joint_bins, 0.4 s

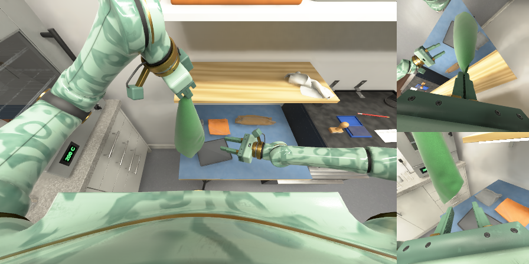R joints 49 59 -102 110 64 12 -20, 354 -122 1056, 41 82 -40, 89 -45 -1, 43. L joints 68 19 -51 124 121 -142 -97, 381 30 1323, 31 -29 -91, 83 54 11, 2. Torso joints 561. Base. Head 0 58. Camera 86 0 1585, 53 0 -85, 0 -100 0

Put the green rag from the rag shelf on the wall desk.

158 114 95 112 98 148 160 94 135 131 120 130 126 138 97 0 128 128 128 128 128 128
